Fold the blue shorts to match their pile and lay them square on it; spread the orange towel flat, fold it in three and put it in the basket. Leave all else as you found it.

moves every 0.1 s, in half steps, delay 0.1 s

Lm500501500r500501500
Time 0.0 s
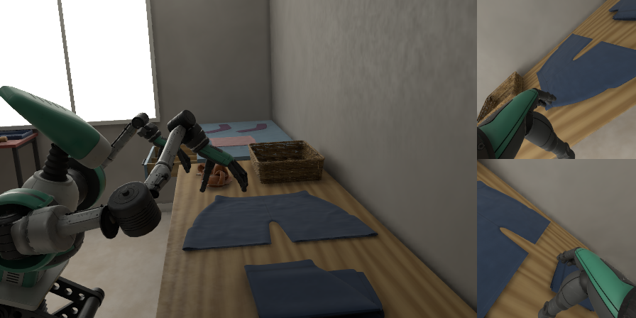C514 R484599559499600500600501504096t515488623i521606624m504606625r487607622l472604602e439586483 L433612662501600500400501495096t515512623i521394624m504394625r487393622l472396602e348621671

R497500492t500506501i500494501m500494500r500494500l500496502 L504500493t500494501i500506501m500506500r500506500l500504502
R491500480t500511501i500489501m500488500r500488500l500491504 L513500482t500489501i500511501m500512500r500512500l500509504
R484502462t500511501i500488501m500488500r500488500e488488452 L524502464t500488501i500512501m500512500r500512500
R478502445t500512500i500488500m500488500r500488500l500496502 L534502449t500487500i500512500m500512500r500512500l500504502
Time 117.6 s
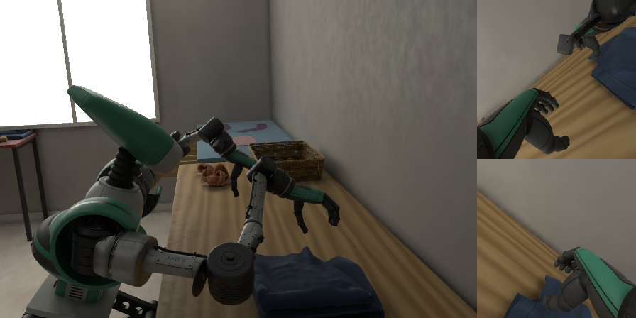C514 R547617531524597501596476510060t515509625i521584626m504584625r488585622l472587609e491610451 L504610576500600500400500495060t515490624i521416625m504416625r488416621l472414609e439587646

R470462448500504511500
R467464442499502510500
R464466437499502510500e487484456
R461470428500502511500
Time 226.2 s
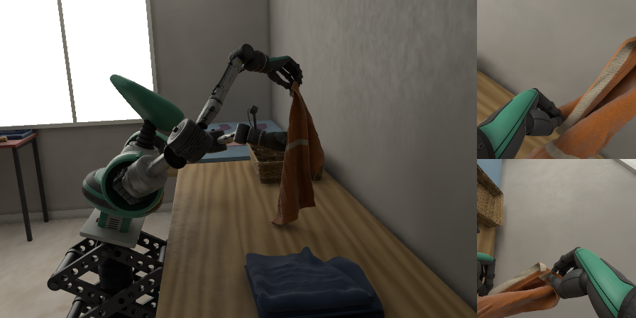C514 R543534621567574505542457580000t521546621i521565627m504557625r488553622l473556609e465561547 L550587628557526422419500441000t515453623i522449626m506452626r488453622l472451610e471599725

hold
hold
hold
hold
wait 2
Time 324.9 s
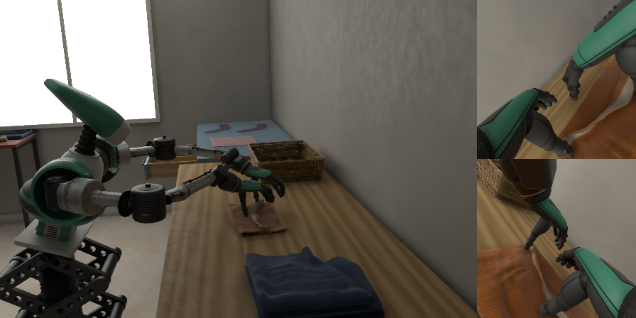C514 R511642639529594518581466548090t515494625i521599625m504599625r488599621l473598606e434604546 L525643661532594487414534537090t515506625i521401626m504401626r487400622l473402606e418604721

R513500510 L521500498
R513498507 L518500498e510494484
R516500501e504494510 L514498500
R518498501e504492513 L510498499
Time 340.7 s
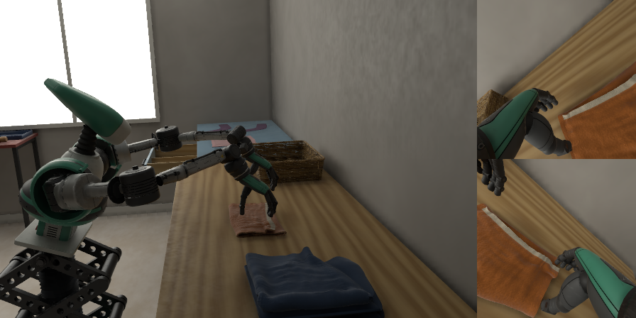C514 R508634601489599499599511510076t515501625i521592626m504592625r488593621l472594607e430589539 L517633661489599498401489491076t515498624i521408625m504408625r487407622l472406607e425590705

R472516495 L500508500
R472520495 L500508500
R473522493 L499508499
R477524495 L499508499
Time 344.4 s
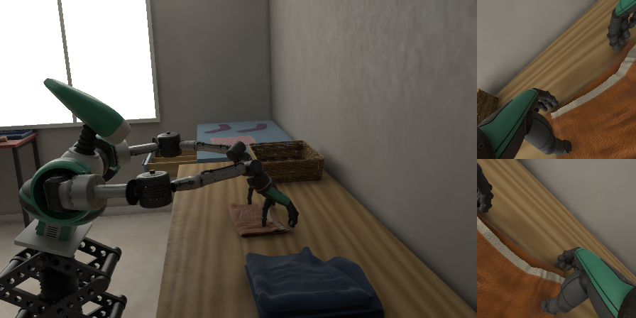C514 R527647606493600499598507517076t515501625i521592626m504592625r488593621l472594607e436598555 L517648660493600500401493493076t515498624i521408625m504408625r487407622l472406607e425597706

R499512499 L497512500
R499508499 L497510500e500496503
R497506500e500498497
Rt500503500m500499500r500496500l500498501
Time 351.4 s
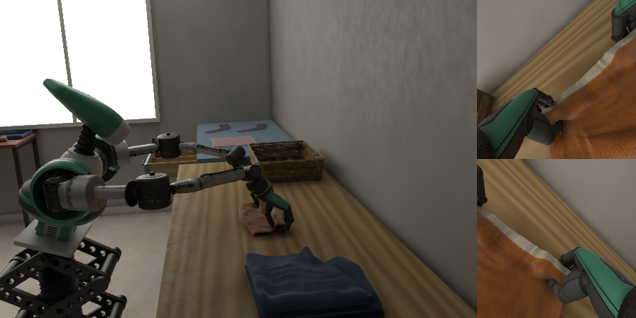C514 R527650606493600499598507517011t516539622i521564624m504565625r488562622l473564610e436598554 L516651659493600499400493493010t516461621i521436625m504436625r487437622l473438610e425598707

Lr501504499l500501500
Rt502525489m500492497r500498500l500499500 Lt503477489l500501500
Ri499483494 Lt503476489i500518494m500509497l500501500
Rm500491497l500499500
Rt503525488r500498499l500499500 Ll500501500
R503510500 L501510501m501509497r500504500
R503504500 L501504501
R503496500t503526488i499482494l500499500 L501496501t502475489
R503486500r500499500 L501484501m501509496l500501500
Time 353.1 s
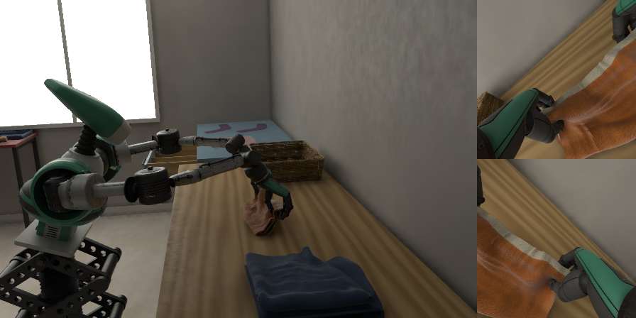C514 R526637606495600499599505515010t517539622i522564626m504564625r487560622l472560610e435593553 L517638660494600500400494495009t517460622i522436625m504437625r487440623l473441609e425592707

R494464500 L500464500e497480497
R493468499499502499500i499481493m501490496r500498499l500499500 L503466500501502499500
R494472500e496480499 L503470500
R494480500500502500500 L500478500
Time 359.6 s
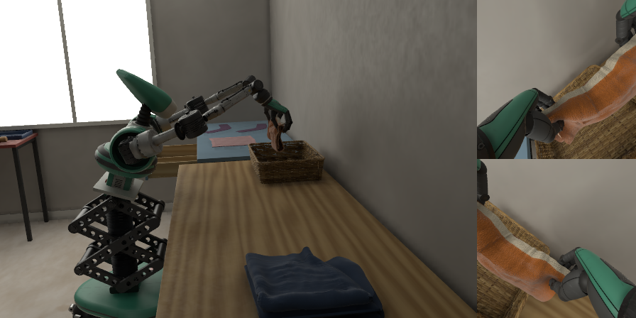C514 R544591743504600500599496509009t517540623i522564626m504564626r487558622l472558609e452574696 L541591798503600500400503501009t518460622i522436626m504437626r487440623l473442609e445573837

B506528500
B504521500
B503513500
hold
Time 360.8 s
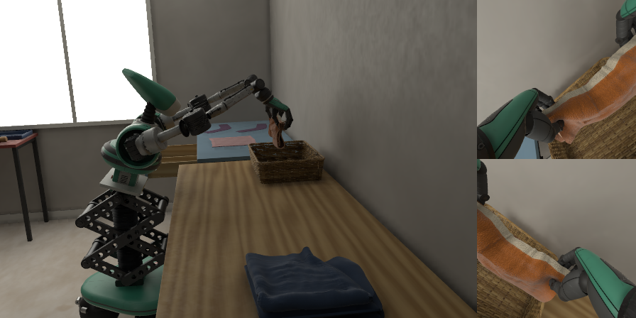C514 R546591757504600500600496509009t517540623i522564626m504564626r487558622l472558609e455574709 L543591811503600500400503501009t518460622i522436626m504437626r487440623l473442609e447573850

R497502506 L496504504
R496508510500500503500 L493510510
R493516516 L492516517500500503500
R492520520499500504500 L490520521500500506500
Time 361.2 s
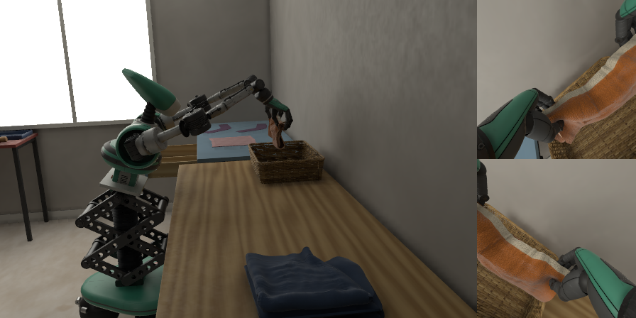C514 R546592758503600500600497509009t517540623i522564626m504564626r487558622l472558609e455575710 L542592812503600500400503501009t518460622i522436626m504437626r487440623l473442609e447574853

R490526521499502504500 L487526521500498506500
R490528521500502506500 L489530523500498506500
R492532520500500506500t503528486 L489534520
R492532517500500506500 L490534516499500504500r500504499
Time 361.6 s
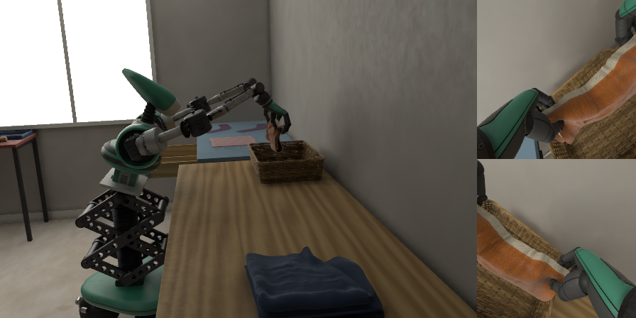C514 R544597762500600500600500508009t517540623i522564626m504564626r487558622l472558609e456576711 L540597816500600500400500500009t518460622i522436626m504437626r487440623l473442609e446577857

R492534511i498480492 L489534511499500504500t501474487
R490534507500500503500 L490536507
R490538504500500503500 L490536507501500501500m500510496
R492538506 L492538506
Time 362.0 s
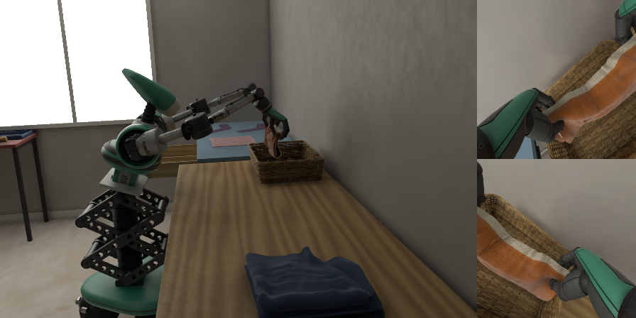C514 R542605765497600500600503509009t517539623i522563626m504564626r487558622l472558609e457580709 L538606819497600500400497501009t518460622i522436626m504437626r487441623l473442609e445581864

R493540504e500510486 L493540504e492508520
R494540503 L494540503e494510517
R494538500 L494538503
R496540501 L497540500
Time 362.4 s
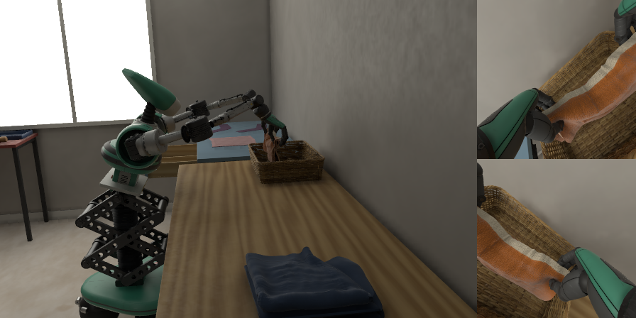C514 R541614765496600500600504508009t517539623i522563626m504564626r487558622l472558609e457583706 L536614820497600500400497501009t518460622i522436626m504438626r487441623l473442609e444584867

R500540500 L499540501
R500542500 L500540500
R499540499 L500540500
R500538500 L500540500
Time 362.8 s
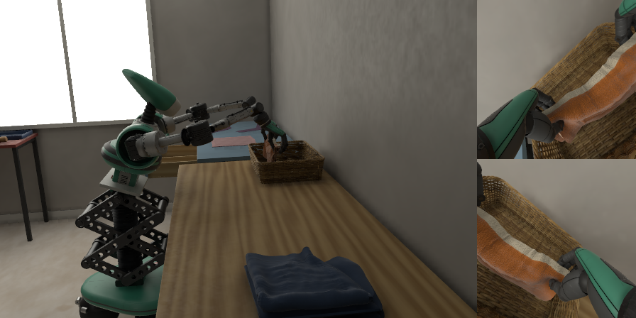C514 R541622765496600500600504508009t517539623i522563626m504564626r487558622l472558609e457587705 L536623820497600500400497501009t518460622i522436626m504438626r487441623l473442609e444588869

R506536500 L507538501
R513536501 L516534501
R521534501 L521532501
R524532501e506510520 L524532501
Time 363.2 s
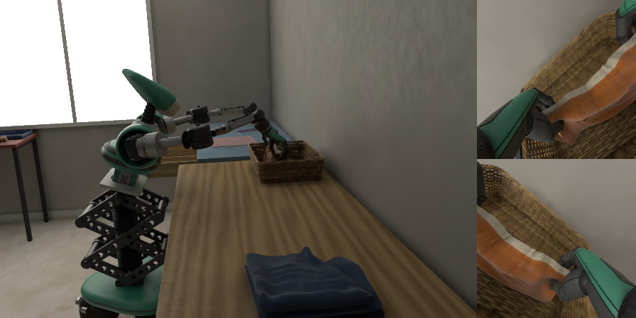C514 R543630766496600500600504508009t517539623i522563626m504564626r487558622l472558609e458590706 L538631820496600500400496501009t518460622i522436626m504438626r487441623l473442609e445591868

R525530503e506508523 L527530501
R527528501 L527530501m501510496
R527532501 L524532501
R525530503 L525530503
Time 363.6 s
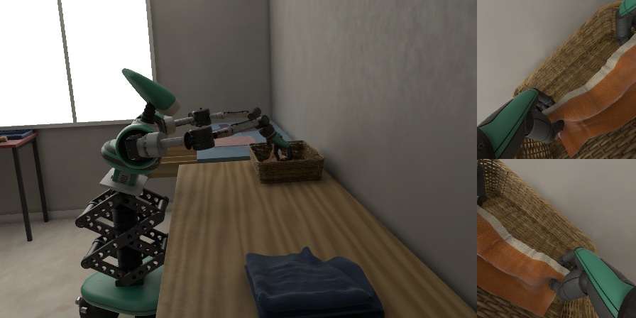C514 R548637766496600500600504508009t517539623i522563626m504564626r487558622l472558609e460593711 L544637820496600500400496501009t518460622i522436626m504438626r487441623l473442609e448594864

R521526501 L524528501
R518524501 L520524500
R514520500 L514520500
R510514501 L510514501
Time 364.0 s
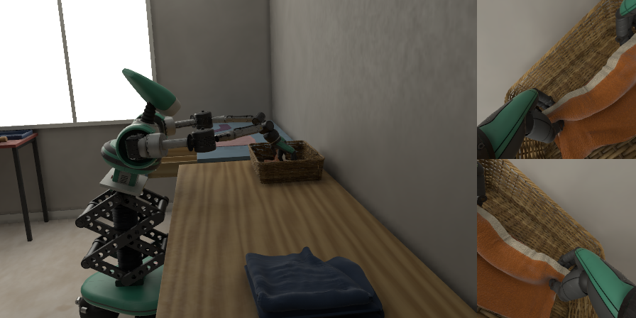C514 R553643766496600500600504508009t517539623i522563626m504564626r487558622l472558609e461596716 L548643821496600500400496501009t518460622i522436626m504438626r487441623l473442609e450597859

R506508500
hold
L500498500
hold
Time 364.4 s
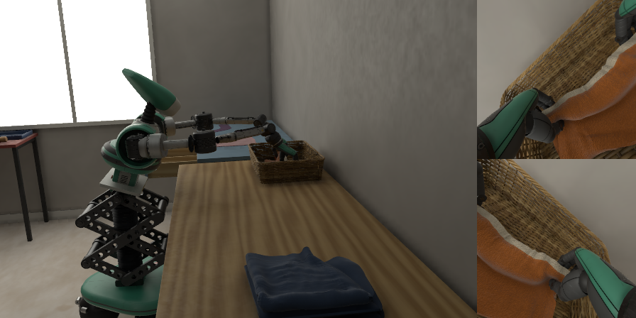C514 R554644766496600500600504508009t517539623i522563626m504564626r487558622l472558609e461597717 L549645821497600500400497501009t518460622i522436626m504438626r487441623l473442609e450598859

hold
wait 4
L499500501
R499500499
hold
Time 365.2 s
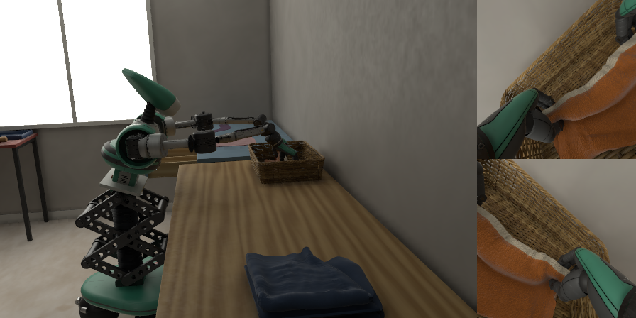C514 R554644766496600500600504508009t517539623i522563626m504564626r487558622l472558609e461597717 L549645821497600500400497501009t518460622i522436626m504438626r487441623l473442609e450598859

R499502501 L499500499
hold
hold
R499500499 L500500500
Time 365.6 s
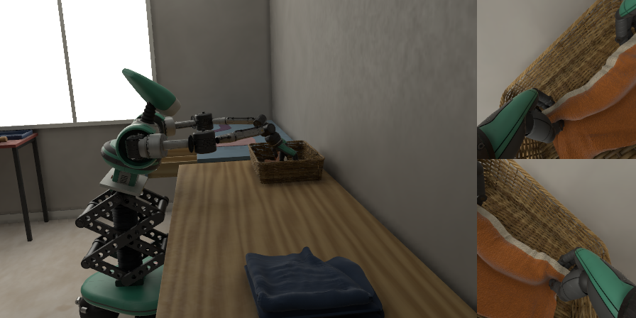C514 R554645766496600500600504508009t517539623i522563626m504564626r487558622l472558609e461597716 L549645821497600500400497501009t518460622i522436626m504438626r487441623l473442609e450598859

hold
hold
L500500500
R503496500t501520491i498485495m500491497r501500499l500502500 L503498500t500481492i499516495m500508497r501501499l499498500
R506496500t499504498i498493498m500496499r501503499l500505500 L506496500t498497499i499507498m500503499r501497499l499495500
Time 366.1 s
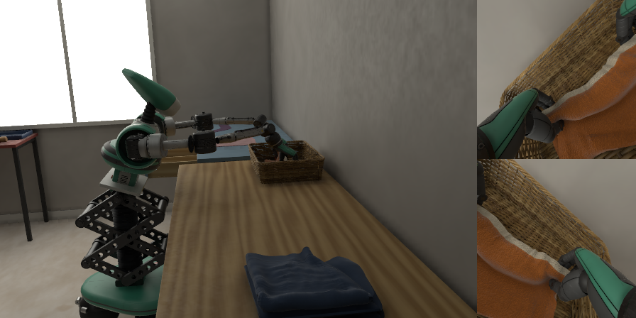C514 R554645766496600500600504508009t516539623i522564626m504564626r487558622l472558609e461597716 L550645821497600500400497501009t518461622i522436626m504438626r487441623l473442609e450598859

R510496501t499490501i499502499m500502499r500508500l500509500 L508496500t497510502i499499500m500497500r501493499l500493500
R510498501t499492501i500499499m500499499r500505500l500505500 L510496501i499501499m500500499r500496499l500494500
R510498501t499488501i500505500m500505500r500508500l500508500 L508498500t497512501i500496500m500494499r500492499l500492500
R507498501t499493501i500503500m500502500r500503500l500503500 L508498500t498505500i500499499m500499499r500498500l500497500
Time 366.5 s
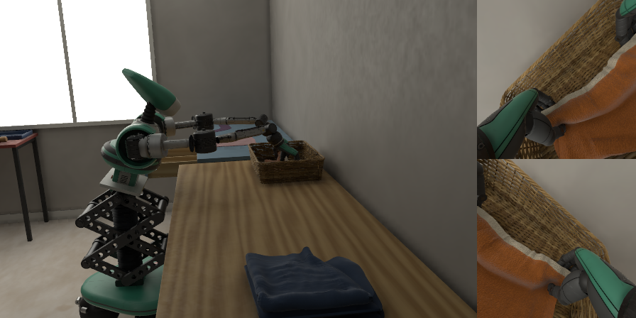C514 R556644766496600500600504508020t515530624i521565625m504564625r487565622l472566610e461597719 L551645821496600500400496501021t516471625i521435625m504435626r488435622l472434609e451598857

R507498499t500491500i500507500m500507500r500507500l500507500 L507498501t499509499i500494499m500493499r500495500l500494500
R506498500t500499500i500502500m500502500r500502500l500502500 L506498500t500502500i500498500m500498500r500499500l500498500
R507498501t500496500i500506500m500506500r500506500l500507500 L506498500t500504500i500493500m500494500r500494500l500493500
R507498501t500499500i500502500m500503500r500502500l500503500 L507498499i500496500
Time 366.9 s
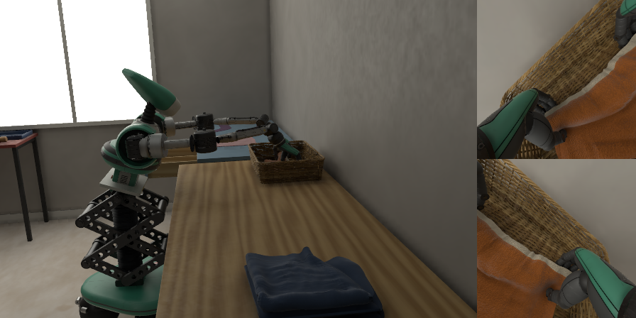C514 R558644767496600500600504508034t515522625i521571625m504571625r488571622l472573610e461597723 L553645821497600500400497501035t514479624i521429625m504429625r488429621l472428610e452598854

R506500500t500494500i500506500m500507500r500507500l500507500 L508498500t501505500i500493500m500494500r500493500l500492500
R506500500t500498500i500501500m500502500r500502500l500502500 L507500499t501502500i500498500m500498500r500498500l500498500
R507498501t500494500i500506500m500506500r500506500l500506499 L506500500t500506500i500494500m500494500r500494500l500494500
R507498501t501498500i500502500m500501500r500501500l500501499 L507498501t500502500i500498500m500498500r500498500l500498500
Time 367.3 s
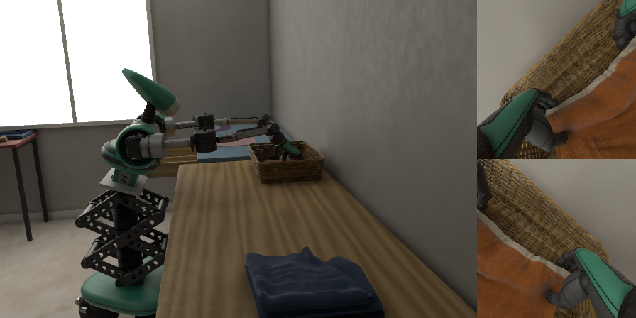C514 R559644767496600500600504508044t514517625i521576625m504577625r487577622l472579609e461598726 L555645821497600500400497501045t515483624i521423625m504423625r488423622l472421610e452598852

R507500501t501493500i500507500m500506500r500506500l501506500 L507498501t500507500i500494500m500494500r500493500l500494499
R507500499t500498500i500502500m500501500r500502500l500502500 L506498500t500502500i500498500m500498500r500498500l500498499
R506498500t500494500i500506500m500506500r500507500l501504500 L506500500t500507500i500493500m500493500r500493500l500494500
R507498501t500498500i500502500m500502500r500502500l500502500 L507498501t500502500i500498500m500498500r500498500l500498500
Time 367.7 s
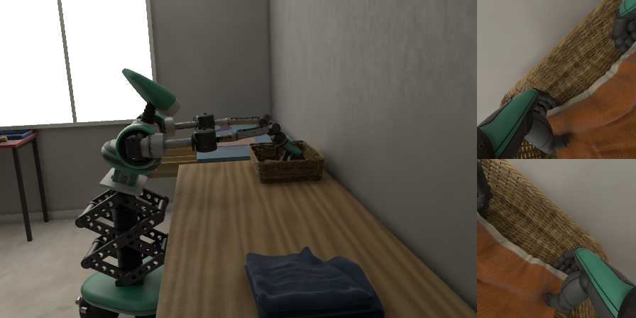C514 R561644767496600500600504508054t515512625i521581625m504581625r487582622l472583609e461598729 L556645821497600500400497501056t515488625i521418625m504418625r487417622l472415609e453598849

R507498501t500493500i500507500m500507500r500507500l500507500 L507498501t500507500i500494500m500494500r500494500l501497500
R507500501t500498500i500502500m500502500r500502500l500502500 L507498501t500502500i500498500m500498500r500498500l500498500
R506498500t500494500i500506500m501507500r500506500l500505499 L506500500t500507500i500493500m500493500r500493500l500494499
R503500500t500497500i500502500m501503500r500503500l500501500 L507500499t500502500i500498500m500498500r500498500l500498500
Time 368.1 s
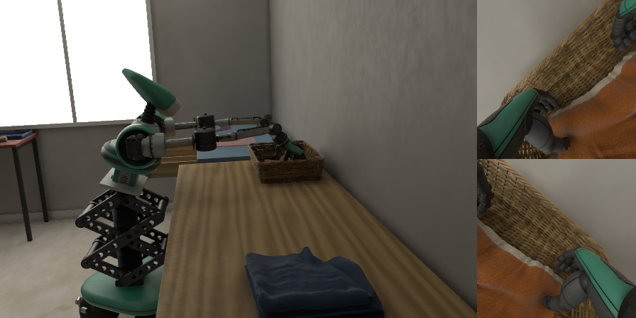C514 R562644767496600500600504508063t515508625i521586625m504586625r487587622l472588609e460598734 L557645822497600500400497501065t515493625i521413625m504413625r487413622l473411609e453599847

Rt500492500i500507500m500508500r500507500l500505498 L507498499t500507500i500493500m500493500r500493500l500495498
Rl500505498 L506498500
Rm500504500 L503498500i500496500r500496500
hold
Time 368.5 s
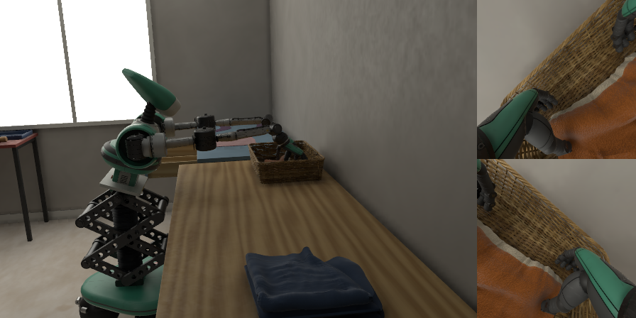C514 R562644767496600500600504508079t515500625i521593626m504594625r487594622l472594607e460598737 L559645821497600500400497501080t515500625i521406625m504406625r487405622l473405607e454599843

R500498500i500501500 Ll500499500
hold
hold
R501492501e493496516 L500492500499498499500
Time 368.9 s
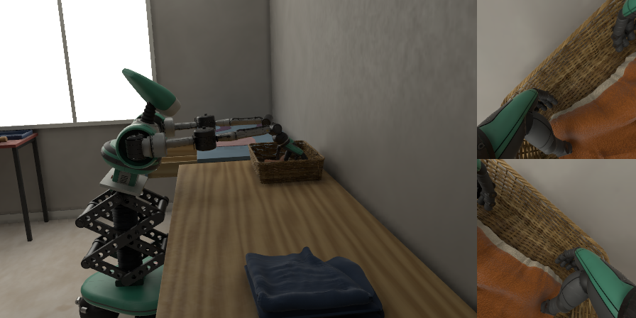C514 R562644767496600500600504508080t515499625i521594626m504594625r487594622l472596607e460598738 L559645822497600500400497501080t515501625i521406625m504406625r487405622l473405607e454599843

R503484500500498497500e500494497 L500484500
R500474500 L497476500500498497500
R496472499500498494500t500501500i500498500m500497500r500498500l500497501 L494472500500498494500t500498500i500503500m500503500r500502500l500503501
R493474499501498493500t500507500i500492500m500495500r500496500l500496502 L492476500500498494500t500493500i500505500m500505500r500508500l500505502
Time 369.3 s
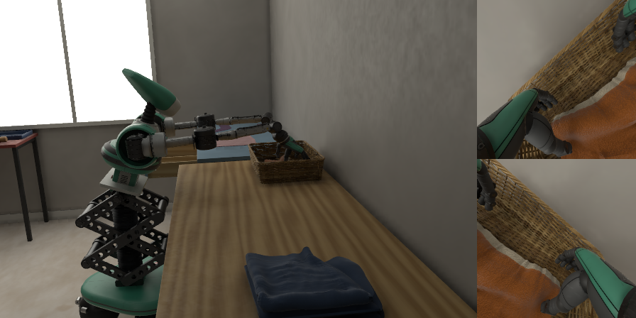C514 R563640767499600500600501509080t515499625i521594626m504594625r487594622l472594607e460596734 L559641821499600500400499499079t515500625i521406625m504406625r487405622l473407608e454597846

R490478499500498494500t500510500i500496500m500495500l500495502 L492480500500498494500t500491500i500505500m500505500r500504500l500505502
R483484500500498497500t500503500i500496500m500495500r500496500l500496501 L483484497t500496500i500506500m500505500r500504500l499503500
R475490500t500503500i500496500m500495500r500496500 L475490497t500497500i500505500m500505500r500504500
R466494497t500502500i500498500m500499500r500495500 L467494496t501493500i500504500m500502500
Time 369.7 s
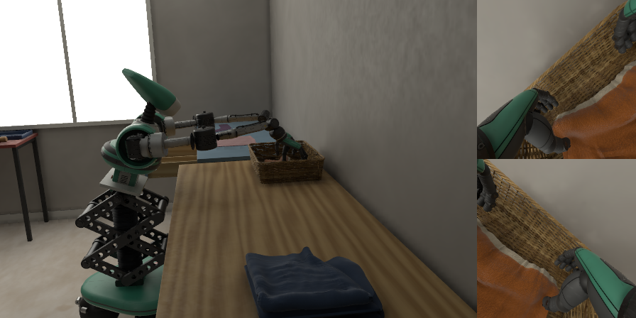C514 R559637767502600500599498510066t515506625i521587626m504587625r487588622l473588609e461595722 L556638821502600500400502498065t515493625i521414625m504413625r487412622l473413609e452596853

R465494499t501515499i500493500m500497499 L465496493t500499500m500502500r500501500
R467500499t500501500i500499500m500499500 L467500496t500495500i500504500m500503500r500501500
R473508499t500509500i500494500m500496500 L473508499t500502500i500499500m500501500
R482520499t500494500i500502500m500500501 L483520500i500499500
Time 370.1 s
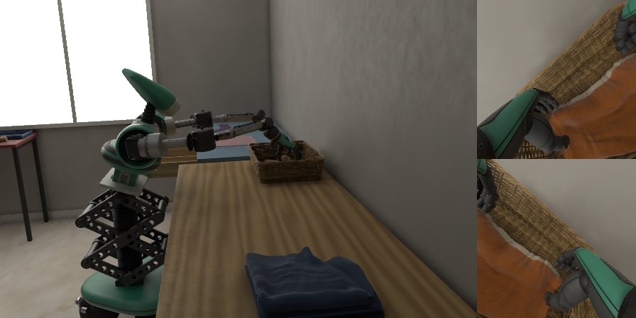C514 R553637767502600500599498510055t515513625i521583626m504584625r487585622l472587609e460594712 L549638820502600500400502498058t515489625i521417625m504416625r487414622l472413609e449596861

R490526499m500501500 L490528499
R497528500 L496528499
R499526499 L497524500e499504504
R497520500 L499520501
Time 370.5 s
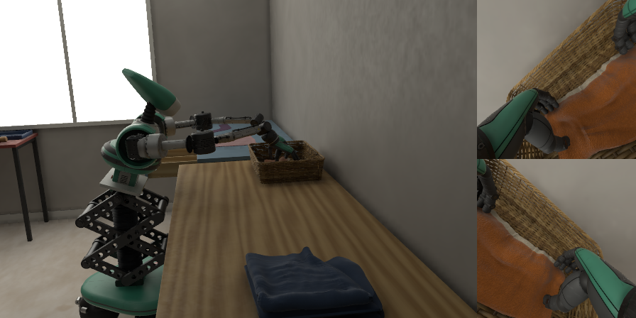C514 R552643766501600500599499511061t515509625i521585626m504585625r487585622l472587609e460597711 L548644820501600500400501498061t515491625i521415625m504415625r487415622l472413609e449598863

R497514500 L500514500
R500506500 L500508500
hold
hold
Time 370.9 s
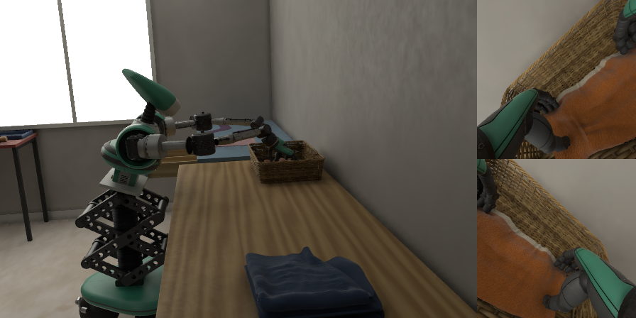C514 R552645766501600500599499511061t515509624i521585626m504585625r487585622l472587609e460598710 L548646820501600500400501498061t515491625i521415625m504415625r487415622l472413609e449598863

hold
hold
Lm501500500
R500502500 L500500500
hold
Ri500500499 L500502500i500499500
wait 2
